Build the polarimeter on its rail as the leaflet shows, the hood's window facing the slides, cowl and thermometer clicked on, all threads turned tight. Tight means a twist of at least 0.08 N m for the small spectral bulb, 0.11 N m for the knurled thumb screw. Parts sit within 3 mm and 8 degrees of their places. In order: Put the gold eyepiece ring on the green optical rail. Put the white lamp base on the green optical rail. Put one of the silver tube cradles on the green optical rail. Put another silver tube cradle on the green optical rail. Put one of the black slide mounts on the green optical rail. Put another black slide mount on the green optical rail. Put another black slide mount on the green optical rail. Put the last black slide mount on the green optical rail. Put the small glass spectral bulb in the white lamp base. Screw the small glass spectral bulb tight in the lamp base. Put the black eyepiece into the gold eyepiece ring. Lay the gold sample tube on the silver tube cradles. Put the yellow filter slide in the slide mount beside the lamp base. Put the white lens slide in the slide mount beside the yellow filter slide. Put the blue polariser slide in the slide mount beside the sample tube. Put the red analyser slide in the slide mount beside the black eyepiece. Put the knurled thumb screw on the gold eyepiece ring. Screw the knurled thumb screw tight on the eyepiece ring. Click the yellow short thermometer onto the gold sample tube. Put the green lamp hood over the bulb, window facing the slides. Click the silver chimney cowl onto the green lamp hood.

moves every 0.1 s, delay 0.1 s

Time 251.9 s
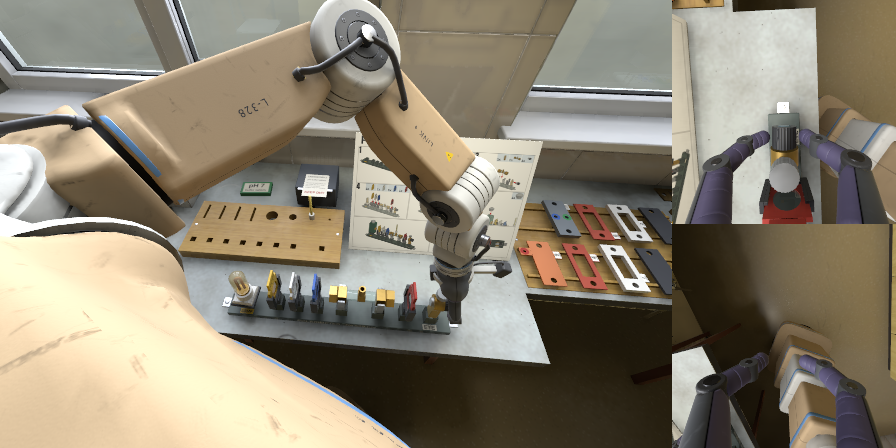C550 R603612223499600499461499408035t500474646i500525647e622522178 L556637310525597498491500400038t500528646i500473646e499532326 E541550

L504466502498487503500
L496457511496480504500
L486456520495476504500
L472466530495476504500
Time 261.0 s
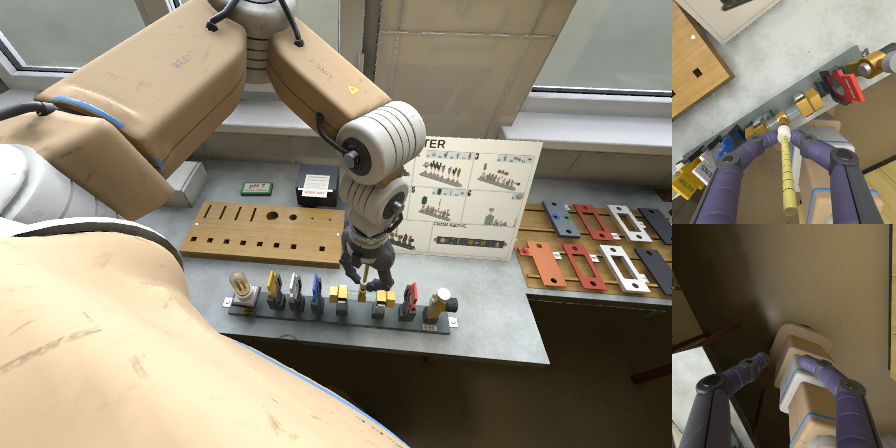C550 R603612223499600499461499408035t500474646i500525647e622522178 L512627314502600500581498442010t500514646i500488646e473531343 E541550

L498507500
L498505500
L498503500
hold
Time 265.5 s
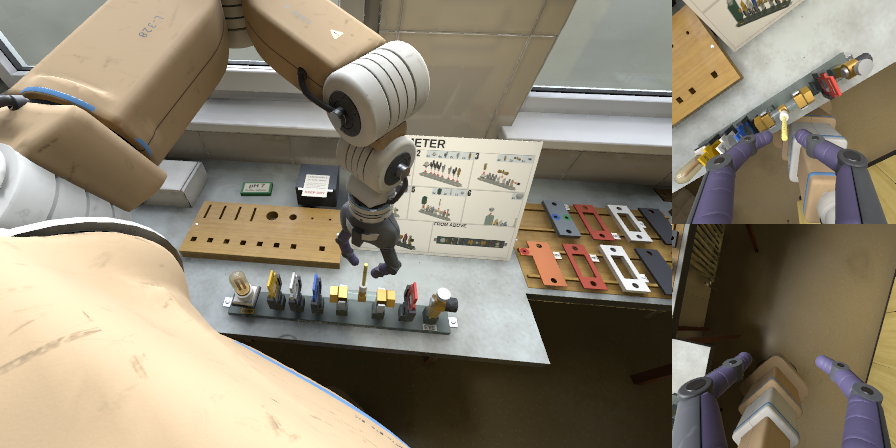C550 R625592220525597503510500400074t500454646i500545647e615508169 L509603315503600500581498442026t500521646i500479646e467515341 E541550

L470461514499500501500e459472497
L457479521499500502500e450485500
L449492527e445496501
L449500527500500502500
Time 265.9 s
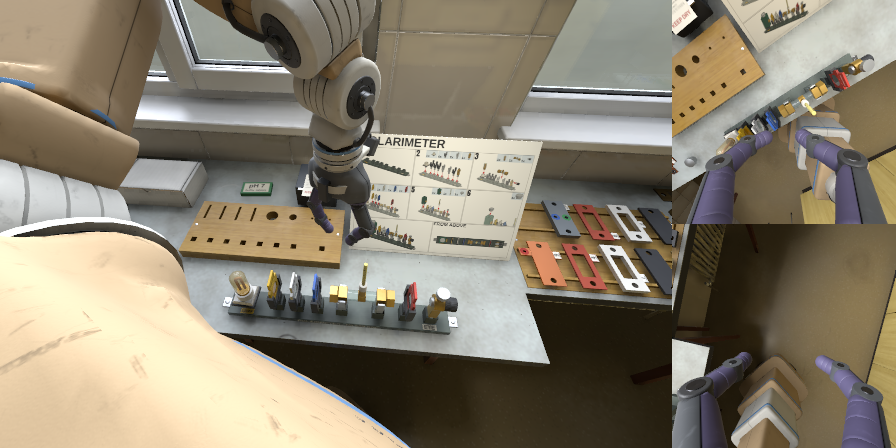C550 R625592220525597503510501400074t500454646i500545647e616508169 L492595324502600500582498442026t500521646i500479646e446506341 E541550

L454504523
L462506519500500502500
L477509511
L490510505
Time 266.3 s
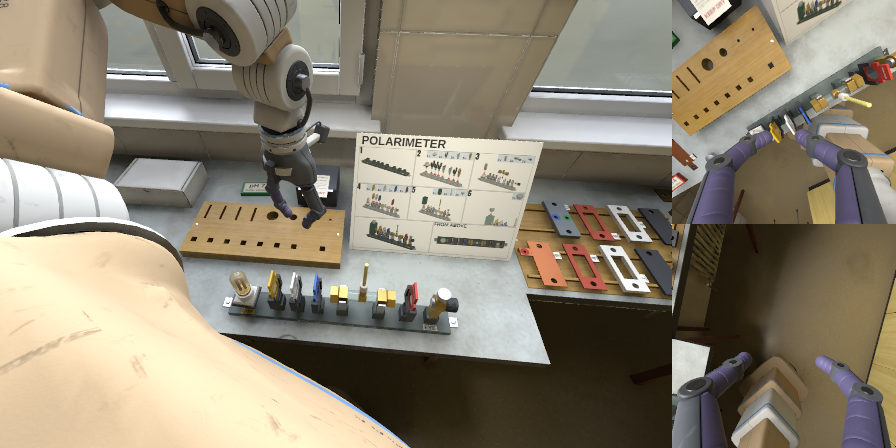C550 R625592220525597503510501400074t500454646i500545647e616508169 L480598331500600499581499442026t500521646i500479646e430512341 E541550

L497507501
hold
hold
hold
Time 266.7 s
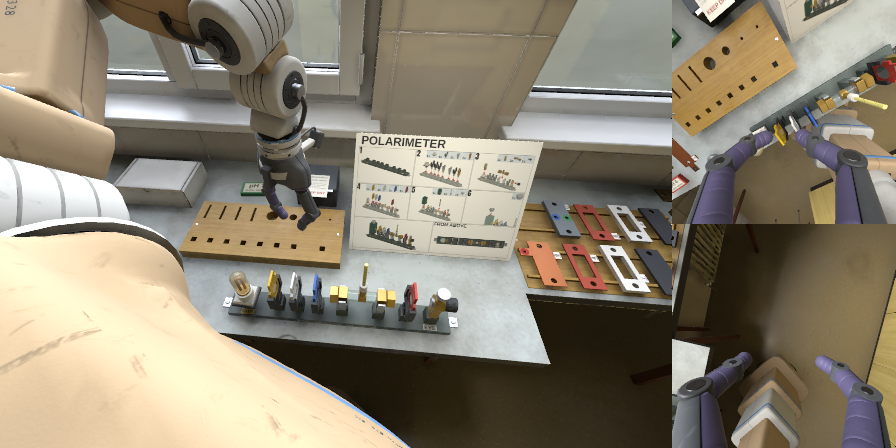C550 R625592220525597503510501400074t500454646i500545647e616508169 L479600331500600499582500442026t500521646i500479646e429514342 E541550

hold
hold
L500499499
hold
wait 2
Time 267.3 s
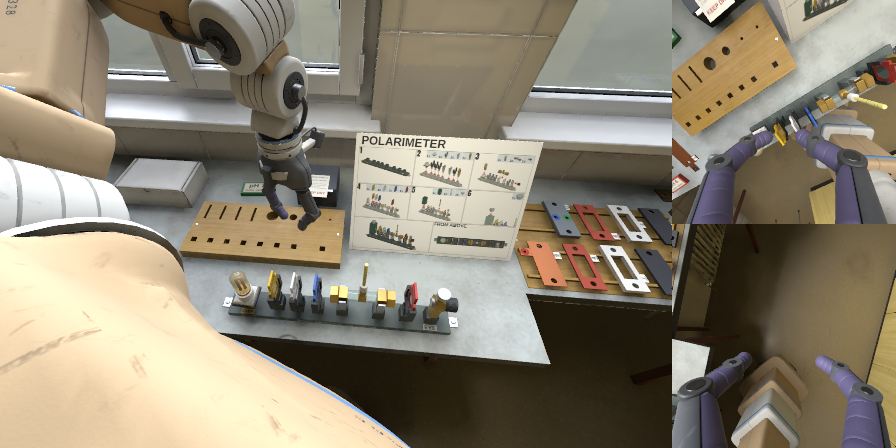C550 R625592220525597503510501400074t500454646i500545647e616508169 L479600331500600500582500442026t500521646i500479646e430513342 E541550

B500500502
B501500507
B502500515
B504501524
B505501532
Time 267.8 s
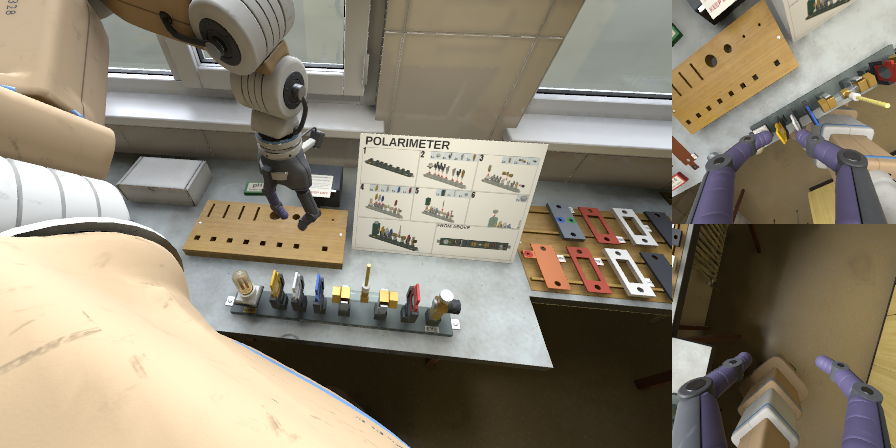C550 R625592220525597503510501400074t500454646i500545647e616508169 L479599332500600500582500442026t500521646i500479646e430514342 E541550

B506501540
L499499499 B507502547
B509502554
B510502562
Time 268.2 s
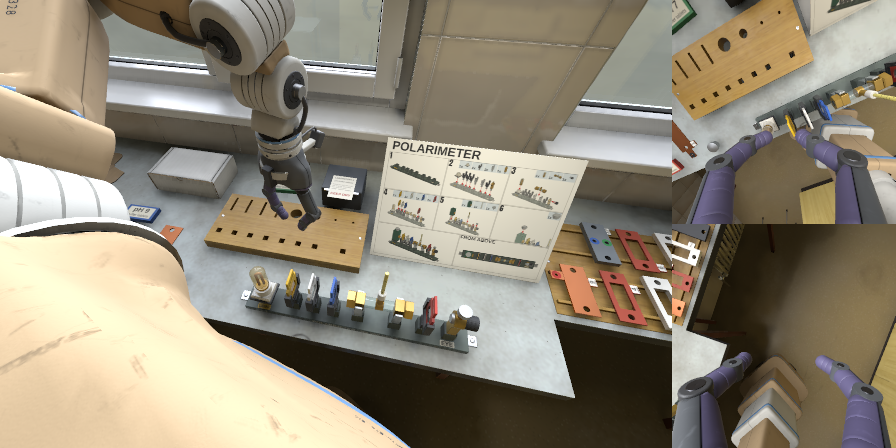C550 R625592220525597503510501400074t500454646i500545647e616508169 L479599331500600500582500442026t500521646i500479646e430513342 E541550

B510502566
B510503571
B511503575
B512503581
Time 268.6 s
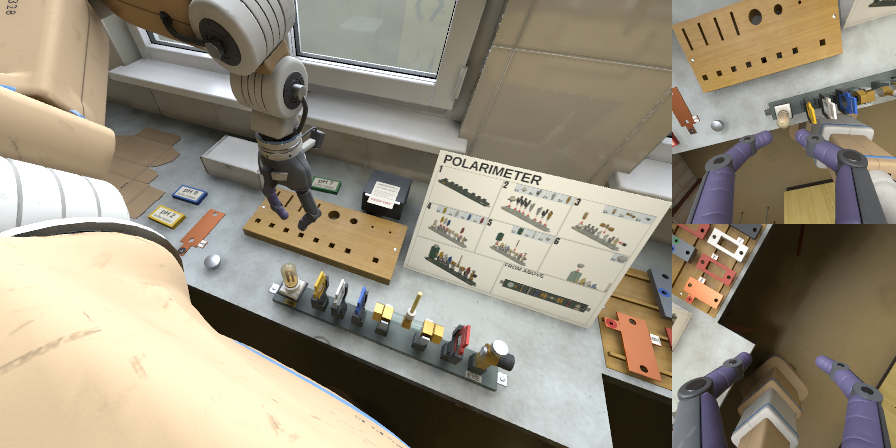C550 R625592220525597503510501400074t500454646i500545647e618508173 L479599331500600500582500442026t500521646i500479646e426513341 E541550

B513503582
B513504584
B513504586
B513503585
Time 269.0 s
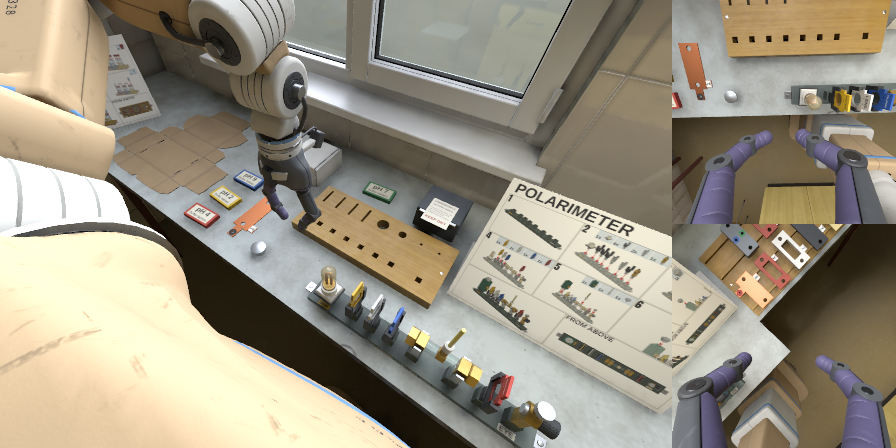C550 R625592220525597503510500400074t500454646i500545647e616508169 L479600331500600499582500442026t500521646i500479646e429514342 E541550

B513503586
B513504585
B512503580
B512503577
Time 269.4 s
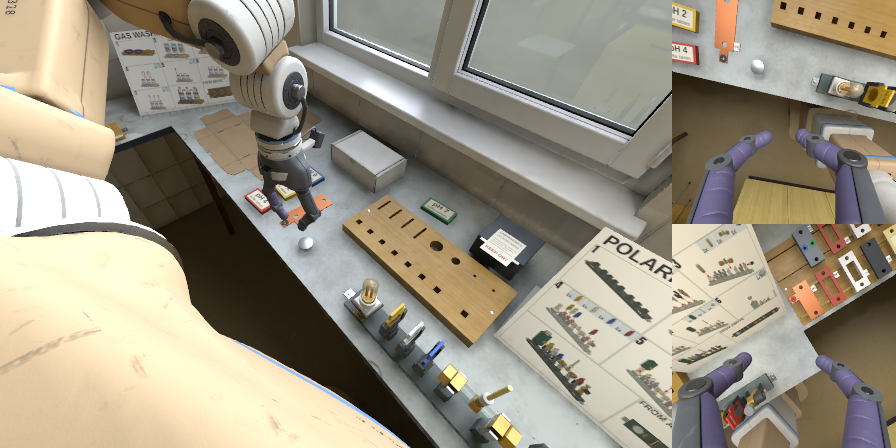C550 R625592220525597503510500400074t500454646i500545647e618508173 L479599331500600500582500442026t500521646i500479646e427513340 E541550

B511503573
B510503570
B509502565
B509502557
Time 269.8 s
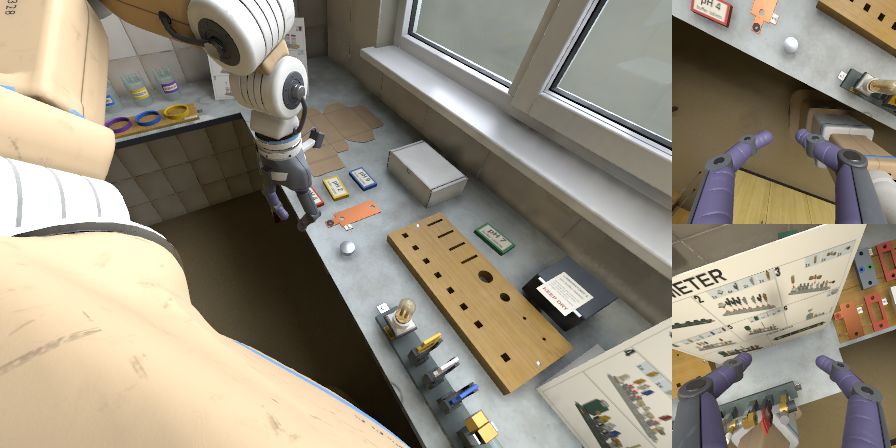C550 R625592220525597503510500400074t500454646i500545647e616508168 L479600331500600499582500442026t500521646i500479646e430514342 E541550

R499499499 B508502550
B507502545
B506501537
B504501529
